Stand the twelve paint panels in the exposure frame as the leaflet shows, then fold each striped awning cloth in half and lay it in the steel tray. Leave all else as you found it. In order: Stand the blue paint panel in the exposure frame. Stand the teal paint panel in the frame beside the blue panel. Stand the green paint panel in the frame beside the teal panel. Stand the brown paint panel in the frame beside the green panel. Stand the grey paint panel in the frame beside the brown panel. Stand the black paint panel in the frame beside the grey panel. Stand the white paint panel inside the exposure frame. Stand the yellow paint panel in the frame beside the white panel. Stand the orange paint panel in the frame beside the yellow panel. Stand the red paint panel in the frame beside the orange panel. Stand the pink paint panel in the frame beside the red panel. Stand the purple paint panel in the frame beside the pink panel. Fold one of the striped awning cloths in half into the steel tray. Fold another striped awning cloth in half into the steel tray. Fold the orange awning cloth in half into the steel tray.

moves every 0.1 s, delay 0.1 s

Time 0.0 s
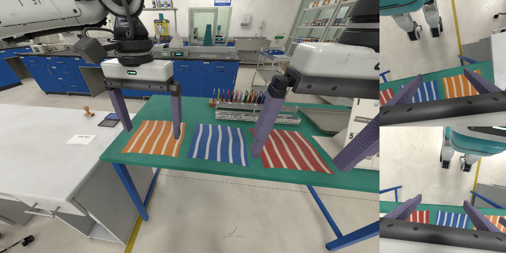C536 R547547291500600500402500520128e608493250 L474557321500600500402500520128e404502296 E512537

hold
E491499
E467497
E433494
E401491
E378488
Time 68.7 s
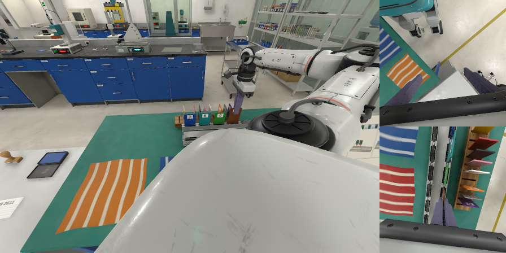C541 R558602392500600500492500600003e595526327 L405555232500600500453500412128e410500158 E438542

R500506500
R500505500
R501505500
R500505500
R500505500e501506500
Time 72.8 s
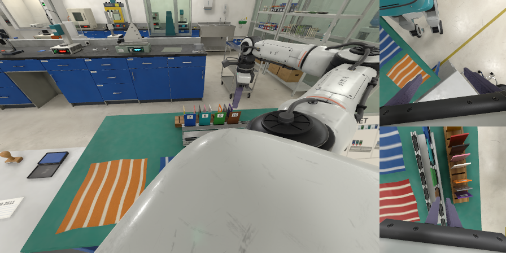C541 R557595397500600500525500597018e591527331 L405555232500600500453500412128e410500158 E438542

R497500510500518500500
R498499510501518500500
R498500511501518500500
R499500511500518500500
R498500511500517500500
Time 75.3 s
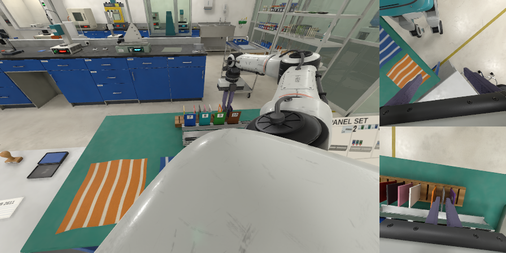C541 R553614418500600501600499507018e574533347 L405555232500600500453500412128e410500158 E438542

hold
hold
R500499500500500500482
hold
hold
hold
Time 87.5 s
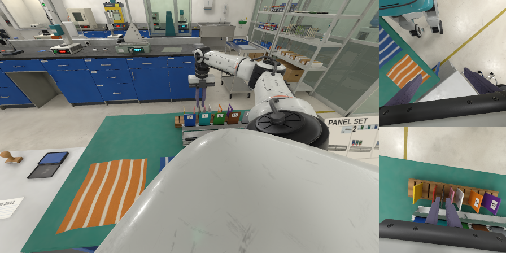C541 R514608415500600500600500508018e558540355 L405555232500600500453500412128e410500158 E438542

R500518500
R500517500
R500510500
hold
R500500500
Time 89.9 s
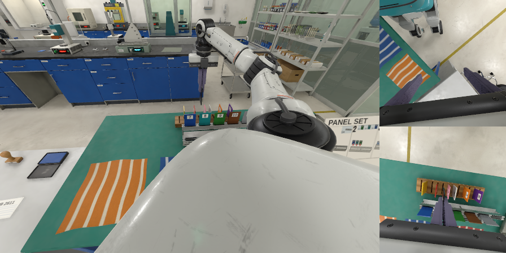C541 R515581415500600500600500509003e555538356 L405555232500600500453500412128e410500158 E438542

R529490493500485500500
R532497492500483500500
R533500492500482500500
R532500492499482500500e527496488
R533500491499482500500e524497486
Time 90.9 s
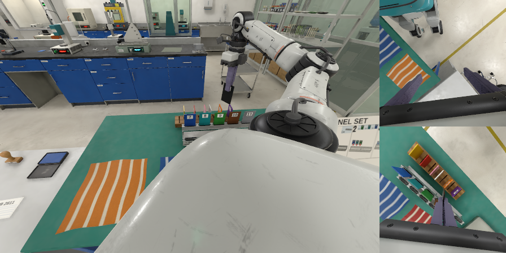C541 R549577407500600500573500568003e580533343 L405555232500600500453500412128e410500158 E438542

R533500491499482500500e517484482
R533499492500482499500e516485481
R533499492501482500500e515491483
R533499492500482500500
R533500492500482500500e512491483
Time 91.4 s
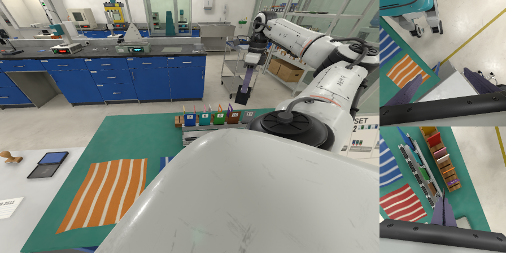C541 R567577402500600500546500589003e590526333 L405555232500600500453500412128e410500158 E438542

R532500492500482499500e510490485
R533499492500482499500
R533500491500482500500
R533500491500482500500
R532501492500483500500
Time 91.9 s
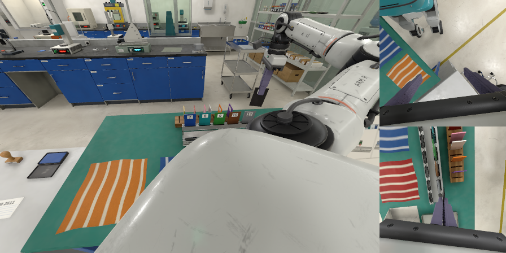C541 R586578397500600500513500599003e595523325 L405555232500600500453500412128e410500158 E438542

R527508494500485500500
R521519495500488499500
R512531497
R504538499500498500500e504514498
R500534500e503515499
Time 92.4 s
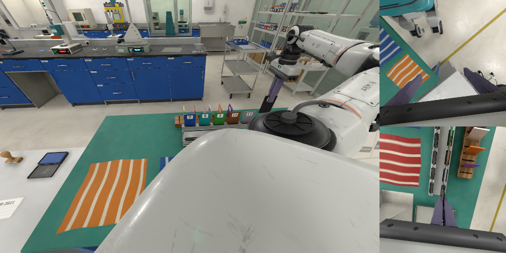C541 R597588395500600500493500600003e599525320 L405555232500600500453501412128e410500158 E438542

R499525500
R500513500
hold
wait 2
R500500499
R500503500
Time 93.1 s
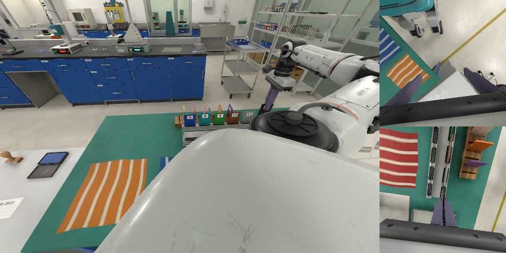C541 R597597395500600500492500600003e600530320 L405555232500600500453500412128e410500158 E438542

R500505500
R499505500
R500505500
R500505500
R500506500
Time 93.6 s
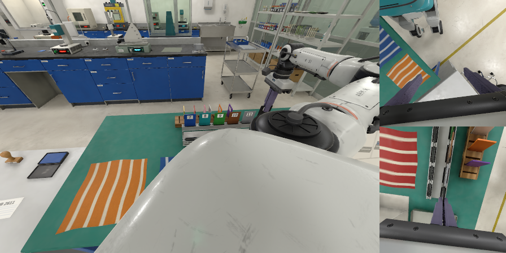C541 R597600395500600500492500600003e600531320 L405555232500600500453500412128e410500158 E438542

R500506500
R500505500
R500505500
R500505500
R500505500
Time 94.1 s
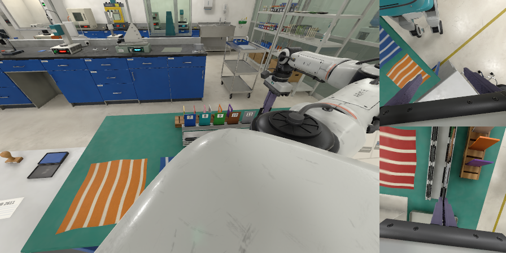C541 R597603395500600500492500600003e600532320 L405555232500600500453500412128e410500158 E438542

R500504500
R500504500
R500505500
R500506500
R500506500
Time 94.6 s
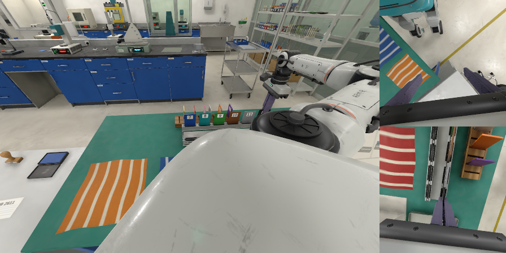C541 R597606395500600500492500600003e600532320 L405555232500600500453500412128e410500158 E438542

R500505500
R500504500
hold
R500500500
hold
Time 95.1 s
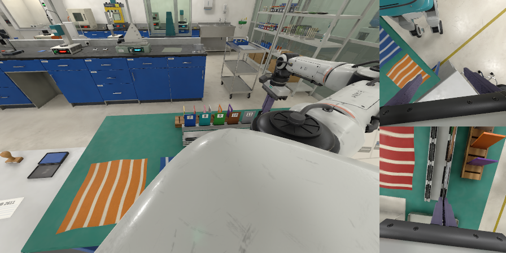C541 R597607395500600500492500600003e600533320 L405556232500600500453501412128e410500158 E438542

hold
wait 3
R500500500499500500515
hold
hold
hold
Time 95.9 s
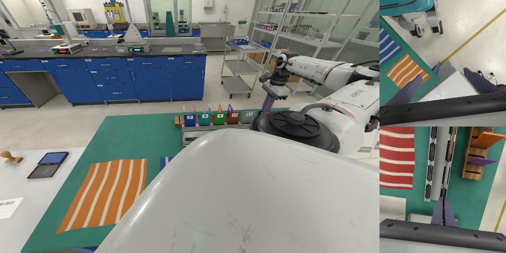C541 R597607395500600499492501600013e599533320 L405555232500600500453500412128e410500158 E438542

hold
hold
R500499500
R500493500
R500485500
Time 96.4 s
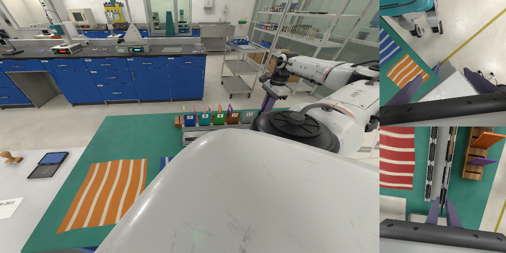C541 R597607395500600499492501600018e599533320 L405555232500600500453500412128e410500158 E438542

R500479500
R500476499
R500479499
R500486500
R500494500
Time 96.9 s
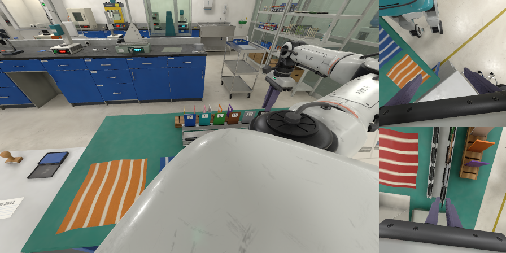C541 R597597395500600500492500600018e599529320 L405555232500600500453500412128e410500158 E438542

hold
R500500500
hold
R498500501
R492500503500505500500
R485500505500510500500
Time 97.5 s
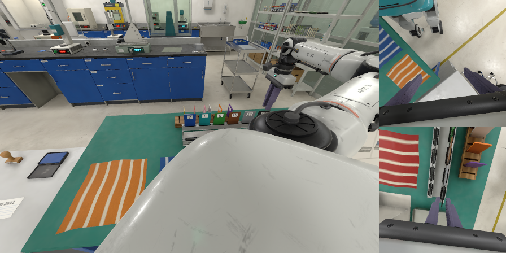C541 R596595395500600499493501600018e599528320 L405555232500600500453500412128e410500158 E438542

R479500507500514500500e496503507
R475500508500516500500
R473500509500518500500
R473500509500518500500
R473500509500518500500
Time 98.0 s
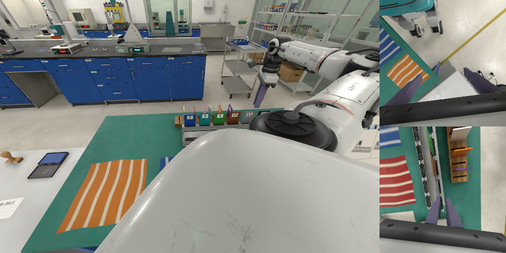C541 R583595399500600499522501597018e596529325 L405556232500600500453500412128e410500158 E438542

R473500509500518500500
R473500509500518500500
R474500509500518500500
R473500509501518500500e490505513
R473500509501518500500
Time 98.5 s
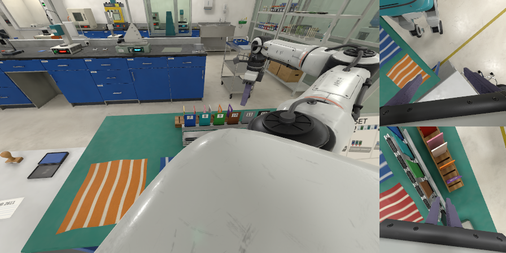C541 R569595404500600499554501584018e591528332 L405556232500600500453500412128e410500158 E438542

R473500509500518500500
R474500509500518500500
R474501509500518500500
R473500509500518500500
R473500509500518500500
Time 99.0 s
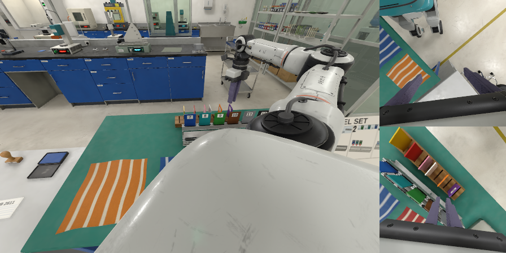C541 R554595409500600499579500561018e584530339 L405555232500600500453500412128e410500158 E438542

R473500509501518500500
R473500509501518500500
R474500508500518500500
R474500509500518500500
R474502509500518500500
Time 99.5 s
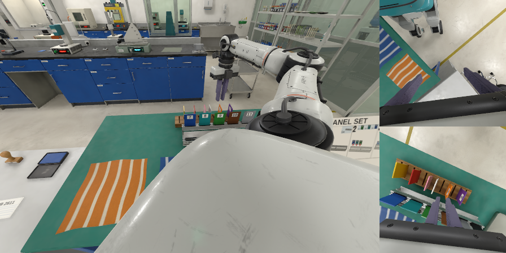C541 R539595414500600499595500530018e575533347 L405555232500600500453500412128e410500158 E438542

R477509507500516500500
R481516506501512500500
R490521504501507500500
R497522502
R500521500
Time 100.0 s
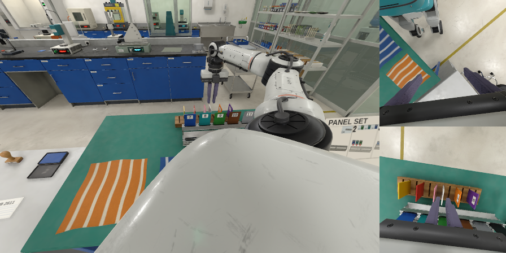C541 R529602417500600500600500508018e567536352 L405555232500600500453500412128e410500158 E438542

R500519500
R500518500
R500519500
R500519500
R500516500
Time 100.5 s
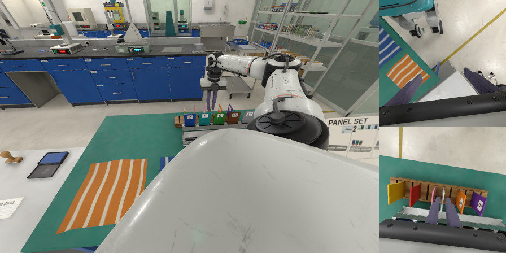C541 R529613417500600500600500508018e566537352 L405555232500600500453500412128e410500158 E438542

R500509500
R500503500
hold
hold
R500500500500500500482
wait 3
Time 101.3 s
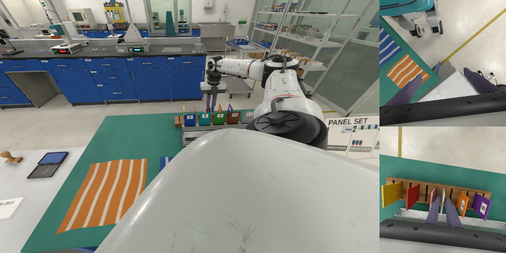C541 R530617417500600500600500508018e566537352 L405555232500600500453500412128e410500158 E438542

hold
hold
hold
hold
R500488500
R500475500
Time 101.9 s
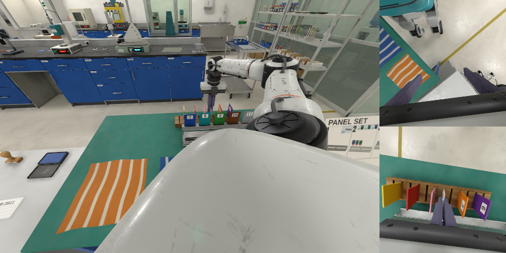C541 R530616417500600500600500508003e566537352 L405555232500600500453500412128e410500158 E438542

R500464500
R500458500
R500456500
R500456500
R500456500
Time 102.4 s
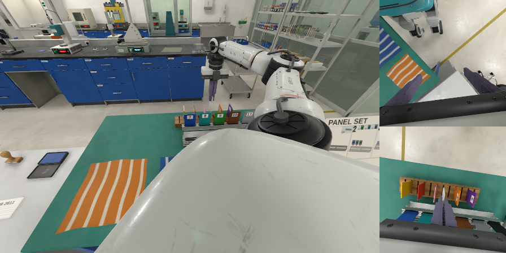C541 R529595417500600500600500508003e567536352 L405555232500600500453500412128e410500158 E438542

R499458499499499500500
R496468494499494499500
R493480488500489499500
R491491485500485500500
R490497483500483501500
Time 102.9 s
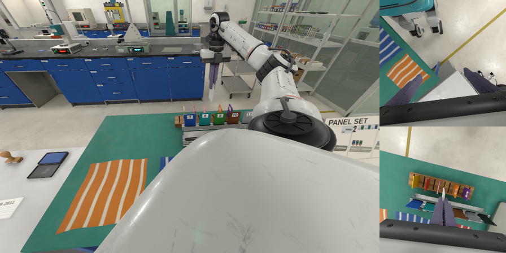C541 R527577413501600500598499520003e563536353 L405555232500600500453500412128e410500158 E438542

R488501481500482500500
R488501481500482500500
R488500482499482500500
R489499482499482500500
R489500482499482500500
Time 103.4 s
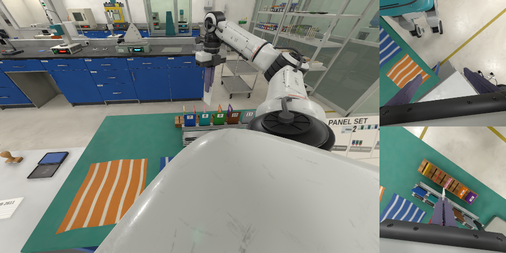C541 R521577403501600500586499552003e568534351 L405555232500600500453500412128e410500158 E438542

R489500482499482501500
R489500482500482501500
R489500482500482500500e504503500
R488500481499482500500
R488499482499483500500
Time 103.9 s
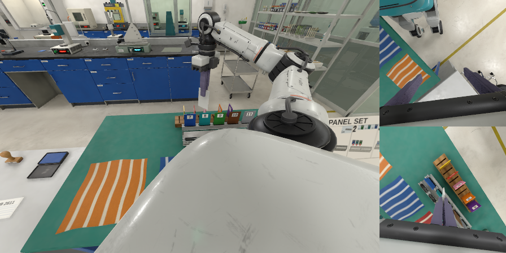C541 R515577393500600500563499578003e571534349 L405555232500600500453500411128e410500158 E438542

R489500482500483500500
R489500482500482500500
R489500482500482500500
R489500482499482500500
R489499482499482500500
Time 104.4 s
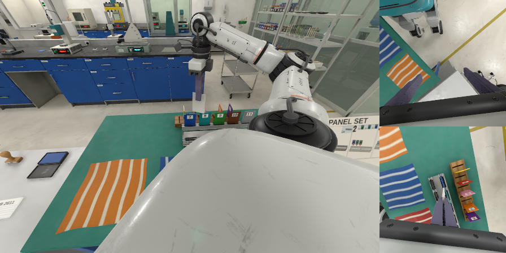C541 R509577383501600501533499594003e571534349 L405555232500600500453500412128e410500158 E438542

R488499482500482500500
R488500482500483500500
R489502482499483500500
R491509485499485501500
R493519488500488501500
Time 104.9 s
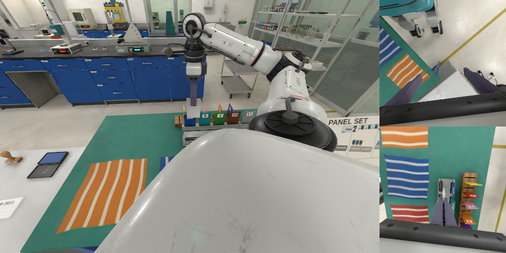C541 R503578373501600500500500600003e570534350 L405555232500600500453500412128e410500158 E438542

R496531493500494500500
R498540498
R500544501
R501543501
R501534500
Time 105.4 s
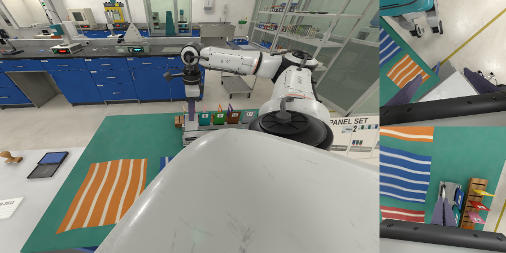C541 R501598371501600500492500600003e572534349 L405555232500600500453500412128e410500158 E438542

R500524500
R500512500
hold
hold
hold
hold
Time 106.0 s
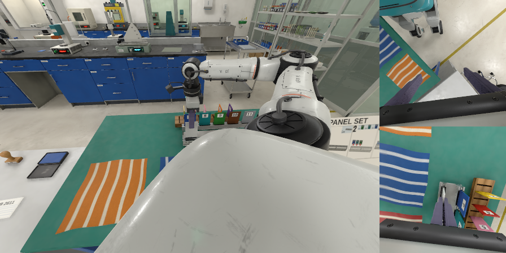C541 R501607371500600500492500600003e572533348 L405555232500600500453500412128e410500158 E438542

hold
R499501500
R499503500
R499505500
R499505500
R499505500
R500505500500499500500
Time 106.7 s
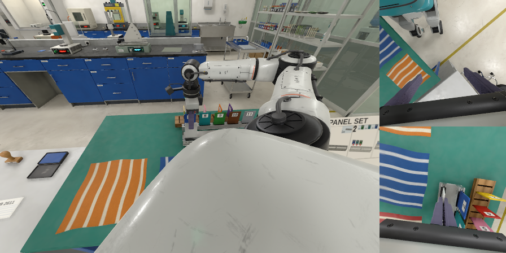C541 R501608371500600500492500600003e572533349 L405555232500600500453500412128e410500158 E438542

R500505500
R500505500
R500505500
R500504500
R500504500
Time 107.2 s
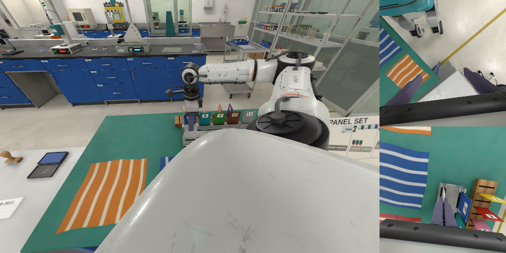C541 R501611371500600500491500600003e572534349 L405555232500600500453500412128e410500158 E438542

R500505500
R500506500
R500505500
R500504500
R500505500
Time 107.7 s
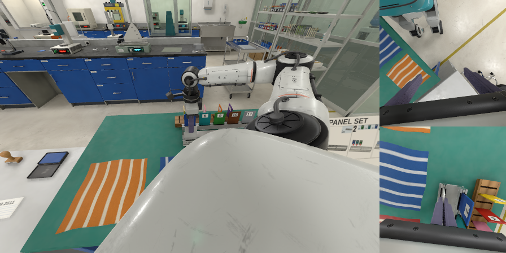C541 R501614371500600500491500600003e571534349 L405555232500600500453500412128e410500158 E438542

R500505500
R500505500
R500505500
R500505500
R500504500
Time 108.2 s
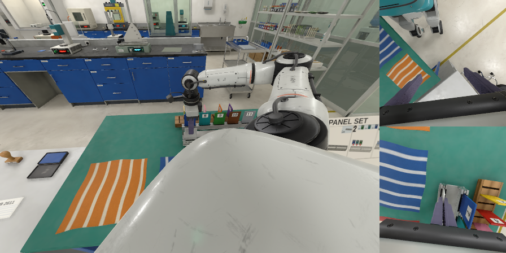C541 R501617371500600500491500600003e571534349 L405555232500600500453500412128e410500158 E438542

R500500500
hold
hold
hold
hold
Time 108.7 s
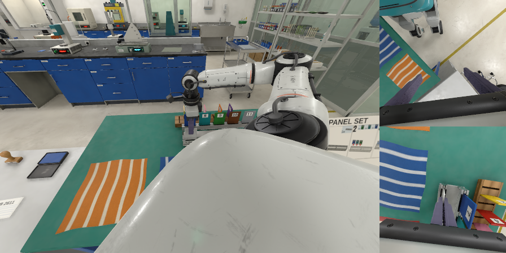C541 R501617371500600500491500600003e571534349 L405555232500600500453500412128e410500158 E438542

hold
R500500500500500500515
hold
hold
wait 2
R500495500
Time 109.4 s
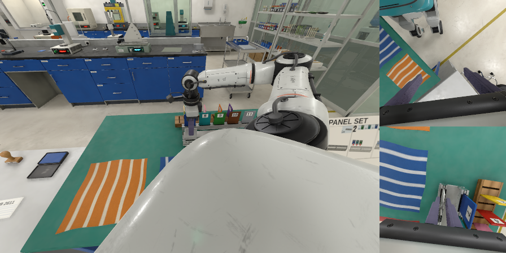C541 R501617371500600500491500600018e571534349 L405555232500600500453500412128e410500158 E438542

R500487500
R500478500
R500471500
R500468500499501500500
R500468500
